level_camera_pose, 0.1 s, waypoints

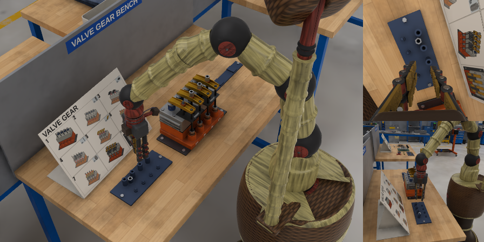R -183 1323 1116, 0 100 0, -59 0 81, 30. Base. Camera 1451, -2 72 69, 100 2 0
R454831529500600500441500581030 B500500500

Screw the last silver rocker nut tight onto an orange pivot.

R445844518499600500417499556030 B501499500
